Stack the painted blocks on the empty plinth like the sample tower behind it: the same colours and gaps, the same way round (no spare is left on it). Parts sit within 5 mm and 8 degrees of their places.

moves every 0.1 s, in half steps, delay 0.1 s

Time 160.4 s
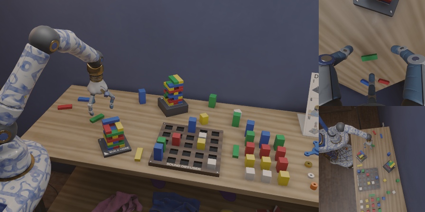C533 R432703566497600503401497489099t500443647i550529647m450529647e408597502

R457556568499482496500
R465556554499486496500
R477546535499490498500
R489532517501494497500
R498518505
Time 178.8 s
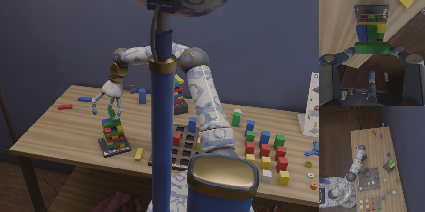C533 R447684525468594487488482402082t500450647i545526647m460523647e532609487

hold
hold
hold
R500508500
R497516499
R497524497
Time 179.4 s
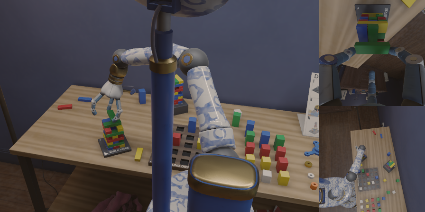C533 R447685525468594487488482402082t500450647i545526647m460523647e532610487

R497526497t500501500i499499500
R499522498
R500516500t500499500i501500500
Ri501501500m499501500
Rt500498500i502501500m498501500
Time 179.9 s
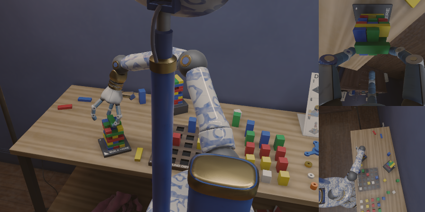C533 R446692525468594487488482402083t500450647i545527647m460523647e531612488

Rt500497500i503501500m497502500
Rt500494500i505503500m493504500
Rt500494500i505502500m491505500
Ri503501500
Ri501500500
